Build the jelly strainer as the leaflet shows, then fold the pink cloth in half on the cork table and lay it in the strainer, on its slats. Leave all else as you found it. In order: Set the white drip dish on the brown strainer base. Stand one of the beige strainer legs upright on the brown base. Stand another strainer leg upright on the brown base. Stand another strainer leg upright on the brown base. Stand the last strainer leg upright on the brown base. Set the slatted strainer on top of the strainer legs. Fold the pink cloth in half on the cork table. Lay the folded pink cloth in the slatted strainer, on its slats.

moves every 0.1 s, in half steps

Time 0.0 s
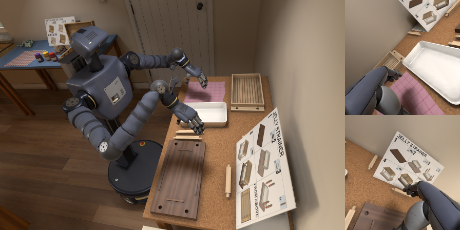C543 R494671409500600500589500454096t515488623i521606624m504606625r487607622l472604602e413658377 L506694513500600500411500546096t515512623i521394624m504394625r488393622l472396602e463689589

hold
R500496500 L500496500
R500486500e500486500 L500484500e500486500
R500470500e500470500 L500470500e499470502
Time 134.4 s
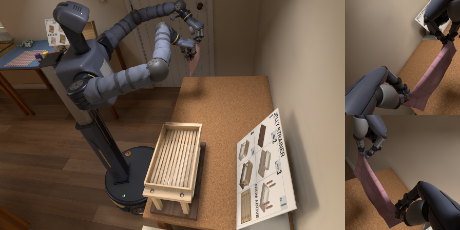C543 R503645514508600501598492516000t516534626i524549625m506548627r490543556l478542551e469607428 L517645560505600496422507562000t516461625i524450625m507451626r490457556l478458551e423610604

B500500475
R501500496 B500500461
R502500491 L502498494 B500500449
L503498492 B500500440
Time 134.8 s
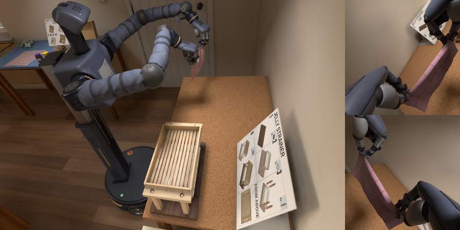C543 R506645499508600500600492506000t516534626i524549625m506548627r490543556l478542551e463607417 L525645544505600495429507570000t515461625i524450625m507451626r490457556l478458551e437610597

B499500432
B499500428
R498498499 B500500426
L498500499 B500500427
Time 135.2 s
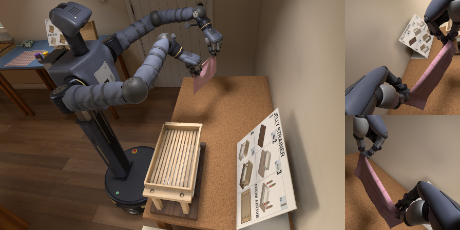C543 R507645468508600498598492485000t516534626i524549625m506548627r490543556l478542551e448607397 L536645508504600494446507584000t515461625i524450625m507451626r490457556l478458551e461610579

B500500430
B500500436
B499500445
L498498503 B499500456
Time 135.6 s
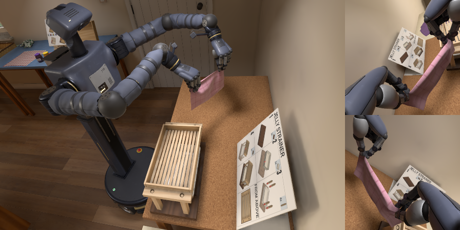C543 R502645440507600497594492465000t515534626i524549625m506548627r490543556l478542551e430607383 L538645473502600494463507593000t515461625i524450625m507451626r490457556l478458551e479610559

L498498506 B500500468
R499500504 B500500481
R502500504 L502500504
R501500506 L501500506
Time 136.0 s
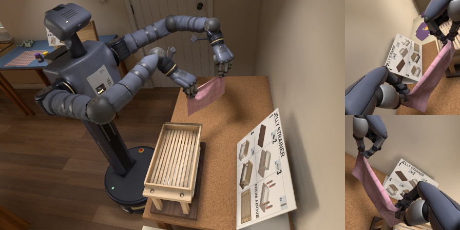C543 R499645432507600497591492459000t515534626i524549625m506548627r490543556l478542551e424607379 L537645462502600494470507595000t515461625i524450625m507451626r490457556l478458551e483610551

hold
hold
hold
hold
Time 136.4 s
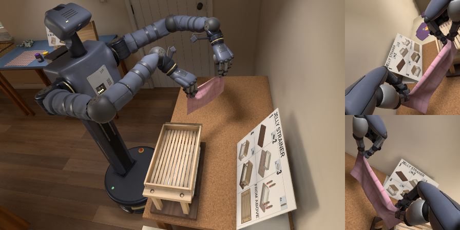C543 R499645432507600497591492460000t515534626i524549625m506548627r490543556l478542551e424607379 L537645463502600493469507595000t515461625i524450625m507451626r490457556l478458551e483610552

hold
hold
hold
hold
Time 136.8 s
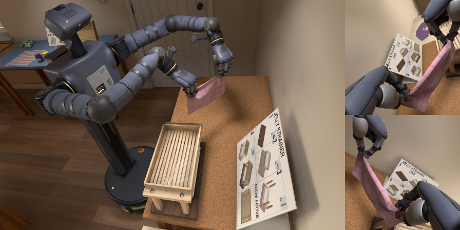C543 R499645433507600497591492460000t515534626i524549625m506548627r490543556l478542551e424607380 L537645463502600493469507595000t515461625i524450625m507451626r490457556l478458551e483610552

hold
hold
hold
hold
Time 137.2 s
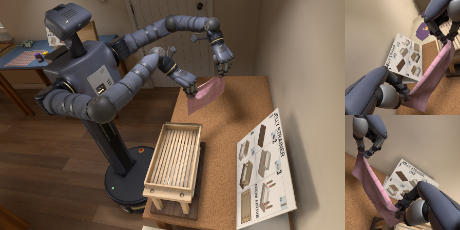C543 R499645432507600497591492460000t515534626i524549625m506548627r490543556l478542551e424607380 L537645463502600493469507595000t515461625i524450625m507451626r490457556l478458551e483610552

hold
hold
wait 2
R492500491500498500500 L489500494500498500500
R483498480500494500500 L477498488500494500500
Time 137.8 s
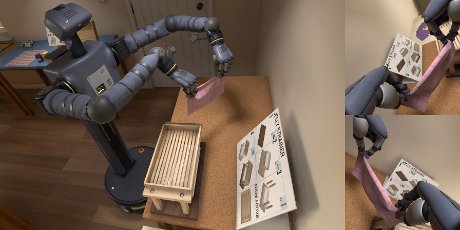C543 R499645432507600497591492460000t515534626i524549625m506548627r490543556l478542551e424607379 L537645463502600493469507595000t515461625i524450625m507451626r490457556l478458551e483610552

R468498462500490500500 L456496475500490500500
R453498446500486500500 L439496465500486500500
R443496436500484500500 L425496457500484500500
R439496431502482501500e427508421 L417496454500482500500
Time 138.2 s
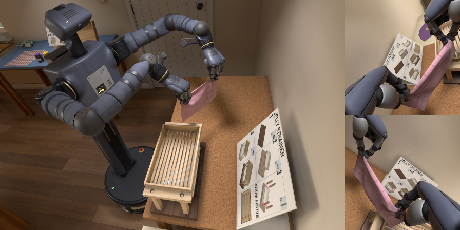C543 R490645421508600497595492469000t515534626i524549625m506548627r490543556l478542551e414609365 L525645456503600494460507591000t515461625i524450625m507451626r490457556l478458551e482608553

R441498429502480501500e420506426 L416496453500480500500
R442498430500480500500 L416496453500480500500
R442496430500480500500 L417498451502480501500e508470466
R442496430500480503500 L417498451502480501500e509464454
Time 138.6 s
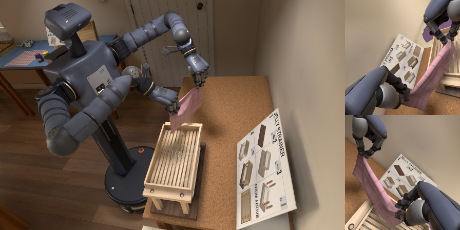C543 R477644406508600498598492484000t516534626i524549625m506548627r490543556l478542551e396611350 L507644445504600494446507584000t515461625i524450625m507451626r490457556l478458551e483603548

R441498432500480503500 L415496450500482500500
R441498432500480500500 L412496450499482502500
R443496433500482500500 L412496450500480503500
R444496434502482501500 L414498449502480501500
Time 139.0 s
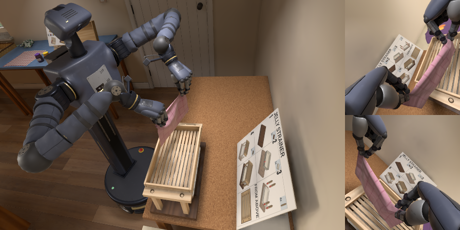C543 R465643391508600499600492498000t516534626i524549625m506548627r490543556l478542551e375615341 L488643434504600495435506576000t516461625i524450625m507451626r490457556l478458551e486596535

R444498434502480501500 L415498447500480500500e498462404
R443498433500480500500 L415498447500480500500e490460398
R443496433500480500500 L414496449500480500500e483462395
R446496435500480500500 L414496449500482500500e475466392
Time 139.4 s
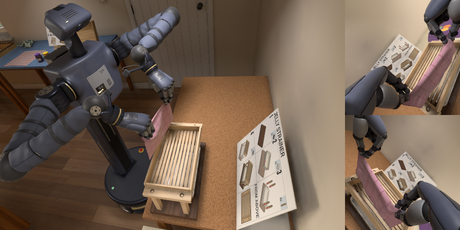C543 R453643376508600501599492513000t516534626i524549625m506548627r490543556l478542551e355618338 L469643422505600496424507565000t516461625i524450625m507451626r490457556l478458551e484588513

R449496440499482502500 L420496451500482500500
R456498448499484502500 L429498458502484501500
R467500463500488500500 L450500470502488501500
R481498479500494500500 L469500482499494502500
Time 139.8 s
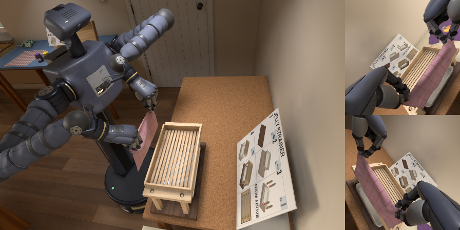C543 R443643365508600502597492525000t516534626i524549625m506548626r490543556l478542551e343619338 L454642412506600497417506556000t516461625i524450626m507451626r490457556l478458551e478583493

R493498492 L486498492499498502500
R500500500
L503500502500500500500
L502500501
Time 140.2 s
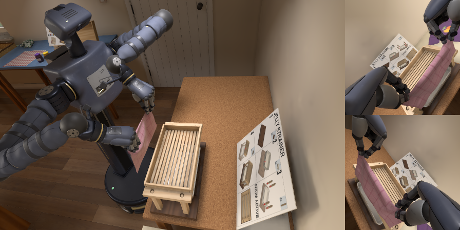C543 R442642364507600502596493525000t516534626i524549625m506548626r490543556l478542551e341619338 L453642411505600497416506555000t516461625i524450626m507451626r490457556l478458551e477583491

hold
hold
hold
hold
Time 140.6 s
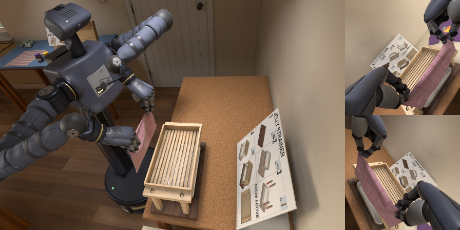C543 R442643363507600502596493525000t516534626i524549625m506548626r490543556l478542551e342619338 L452642411505600497417506555000t516461625i524450626m507451626r490457556l478458551e477583491

hold
hold
hold
hold
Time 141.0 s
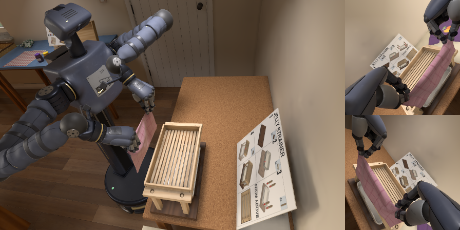C543 R442643363507600502596493525000t516534626i524549625m506548626r490543556l478542551e342619338 L452642411505600497417506555000t516461625i524450626m507451626r490457556l478458551e477583491

hold
hold
hold
hold
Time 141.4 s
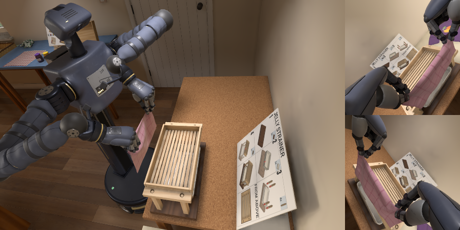C543 R442643363507600502596493525000t516534626i524549625m506548626r490543556l478542551e342619338 L452642411505600497417506555000t516461625i524450626m507451626r490457556l478458551e477583491

hold
hold
R507508498500498503500 L507508500500500503500
R518518496502498507500 L517518497501500506500
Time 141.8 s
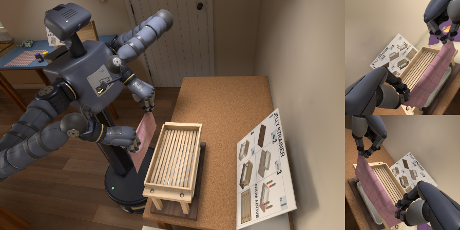C543 R443643363507600502596493526000t516534626i524549625m506548626r490543556l478542551e342619338 L453643411504600497416505555000t516461625i524450626m507451626r490457556l478458551e478584491

R532534494503500512500 L532534494503500512500
R543546489504500518500e558500496 L544546490504500518500e513524509
R551552488503500520500 L551552488503500520500e524544518
R553552489503500520500 L553552489503500520500e527556517
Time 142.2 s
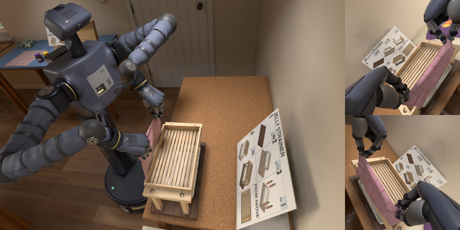C543 R451652361495600505596504526000t516534626i524549625m506548626r490543556l478542551e354620338 L461652409493600499416494555000t516461625i524450626m507451626r490457556l478458551e482591494

R553554489503500520500 L554554490503500520500e522552514
R554552488503500517500 L554552488504500518500
R554552488504500515500 L555550486504500515500
R554550488504500515500 L557550487504500515500
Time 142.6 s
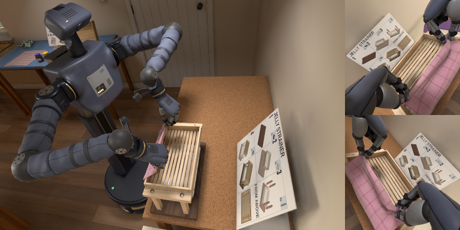C543 R462664359481598508595517526000t516534626i524549625m506548626r490543556l478542551e371622339 L472663407479598503418481554000t516461625i524450626m507451626r490457556l478458551e486602497

R554550488502500514500 L556550489503500517500
R554548488502500514500 L556548489502500514500
R548544488502500511500 L549544491502498511500
R542540491500500507500 L540540492500498507500
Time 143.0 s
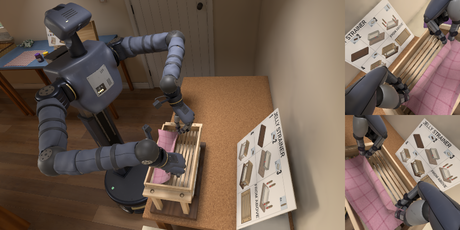C543 R473674357470595510593526527000t516534626i524549625m506548626r490543556l478542551e387626345 L484674405468595505421471553000t516461625i524450626m507450626r490457556l478458551e487611496

R530534493 L530534493500500503500
R522526494 L522528494
R515518496500500500500 L515518496
R511512498 L510512497
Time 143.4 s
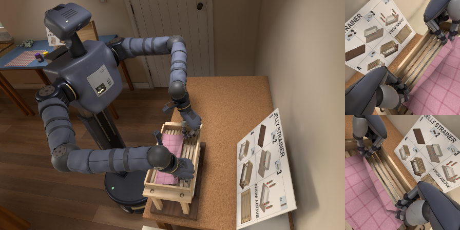C543 R479681355468594510592528527000t516534626i524549625m506548626r490543556l478542551e394628349 L489680404467594505421469553000t516461625i524450626m507450626r490457556l478458551e487616495

R506506499 L506506499
hold
hold
hold
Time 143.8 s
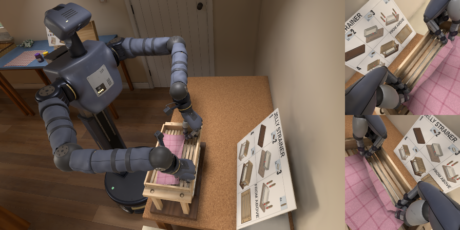C543 R480681355468594510592528527000t516534626i524549625m506548626r490543556l478542551e395629349 L490681403467594505421469553000t516461625i524450626m507450626r490457556l478458551e487617495

hold
R500498500 L500498500
Rt500511496i499499499m500499497r500499502l500499501 L500496500t500492496i499502499m499502497r500501502l500501501e499488502
R500496500t500500498i500510501m501511499r500499504l501499503e498494499 L500496500t499504499i500490501m499490499r500501504l501501503e500490500
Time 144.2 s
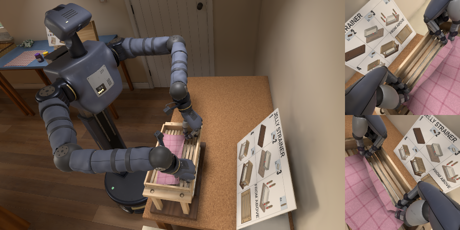C543 R480681355468594510592528527000t516534625i524549625m506550626r490542557l478541551e395629349 L490681403467594505421470553000t516461625i524449626m507449626r490458557l478459551e487616495

Rt499493499i501518501m500517499r500498508l501498507 L500496500t499512499i499489499m499482499r500503507l501502507
R500496500t499490499i500518500m500516500l500499505 L500496500t499515500i500483500m500483500r500502508l501501505
R500498503i499512499m500514500 Lt500511500i500489499m500488500r500501505
R502496501t500496500i499504499m500507500r500500502l500500502 L500498500t500504500i500493500m500493500r500500502l500500502
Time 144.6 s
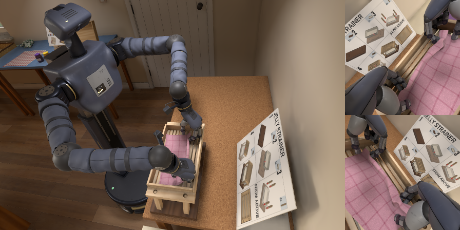C543 R480680355468594510592528527027t515526624i524568625m506569625r490540564l478540557e395628349 L490680403467594505421470553027t515474624i524433625m506431625r490460565l479460557e487615495

R500496500t500499500m500503500r500500502 L500496500r500500501
R500496500m500499500 L500496500m500499500r500500501l500500502
R500494500m500498500l500500501 L499494502m500502500
R500490500 L499490502
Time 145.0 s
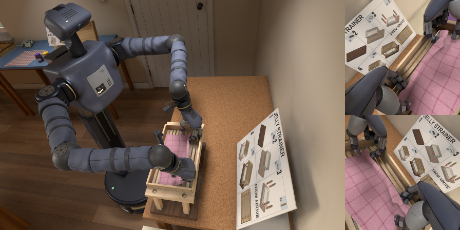C543 R480679355468594510592528527028t515525624i523568625m506568625r490540566l478540559e395627349 L490679403467594505421470553028t515474624i524432625m506430625r490460566l478461559e487615495

R500484500 L500484500m500502500
R500472500 L500472500m500501500
R496458502 L497458500
R482448504499500494500 L482448504498500496500
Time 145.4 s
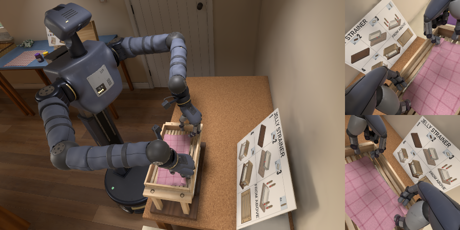C543 R479672355469595510592527527027t515525624i523568625m506568625r490540566l478540559e394625349 L489672403467594505421470553027t515474624i524432625m506432625r490460566l478461559e487612495

R464442508497500490500 L464442508497500490500
R441434513496500485500e417476464 L441434513497500483500e493442510
R423428517495500479500e392474461 L423428517495500479500
R414428519497500478500 L416428520495500479500
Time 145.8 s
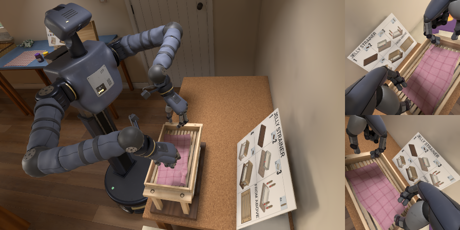C543 R466658358482598507595516526027t515525624i523568625m506568625r490540566l478540559e378620341 L476657406480598501418482554027t515474624i524432625m506432625r490460566l478461559e486601498

R419434519497500480500 L419434519495500479500
R439452515498500486500 L439452515497500483500
R464470508500500490500 L464470508500500490500
R485486504501500496500 L485488504
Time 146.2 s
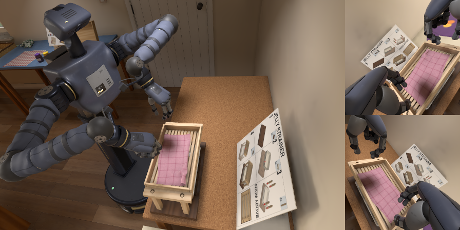C543 R454648361493600505596506526027t515525624i523568625m506568625r490540566l478540559e360618338 L465648409491600500416493554027t515474624i524432625m506432625r490460566l478461559e482591496

hold
hold
hold
L500498500
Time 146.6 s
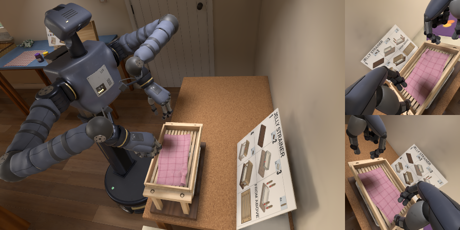C543 R455648361492600505596506526027t515525624i523568625m506568625r490540566l478540559e360618338 L465648409491600500416492554027t515474624i524432625m506432625r490460566l478460559e482591496

hold
hold
hold
hold
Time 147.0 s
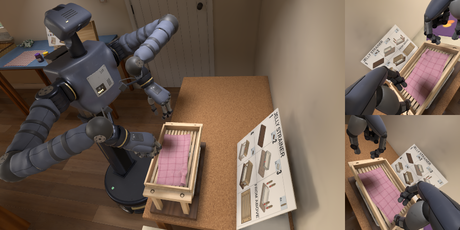C543 R455648361492600505596506526027t515525624i523568625m506568625r490540566l478540559e360618338 L465648409490600500416492554027t515474624i524432625m506432625r490460566l478460559e482591496

hold
hold
hold
hold
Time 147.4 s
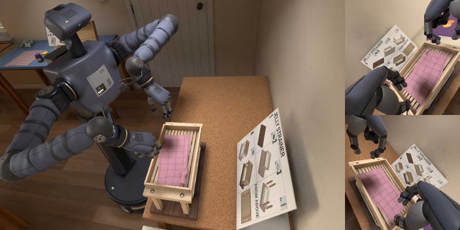C543 R454648361492600505596506526027t515525624i523568625m506568625r490540566l478540559e360618338 L465648409490600500416492554027t515474624i524432625m506432625r490460566l478460559e482591496

done
